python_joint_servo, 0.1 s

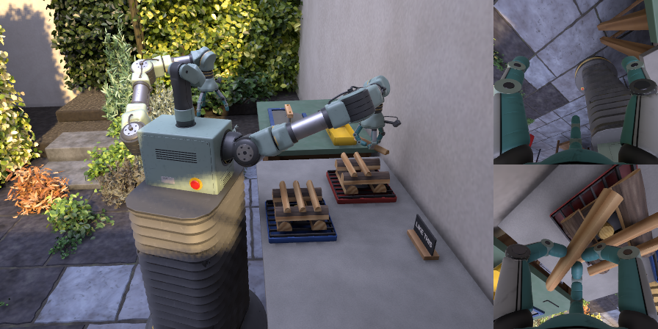R joints -14 117 4 81 -93 100 8, 389 -602 1000, 1 0 -100, -71 71 0, 22, tips 0 -23 132, 13 10 130, -14 10 131. L joints 120 25 -102 83 -102 116 -58, 522 132 1064, 0 0 -100, 26 -97 0, 142, tips 0 82 147, 71 -41 147, -71 -41 147. Torso joints 278. Base. Camera -1016 -567 1624, 84 29 -46, 31 -95 -4
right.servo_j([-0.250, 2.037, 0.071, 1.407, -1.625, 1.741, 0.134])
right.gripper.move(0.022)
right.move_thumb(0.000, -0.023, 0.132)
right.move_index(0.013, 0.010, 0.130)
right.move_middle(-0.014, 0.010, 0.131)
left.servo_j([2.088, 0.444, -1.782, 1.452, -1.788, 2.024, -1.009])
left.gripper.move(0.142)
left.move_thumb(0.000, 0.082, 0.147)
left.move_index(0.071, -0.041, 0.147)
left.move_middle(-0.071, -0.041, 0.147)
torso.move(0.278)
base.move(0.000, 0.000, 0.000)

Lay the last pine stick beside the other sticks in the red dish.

right.servo_j([0.031, 1.986, -0.155, 1.492, -1.711, 1.800, 0.429])
right.gripper.move(0.007)
right.move_thumb(0.000, -0.018, 0.130)
right.move_index(0.011, 0.007, 0.129)
right.move_middle(-0.012, 0.006, 0.129)
left.servo_j([2.087, 0.443, -1.782, 1.451, -1.789, 2.023, -1.009])
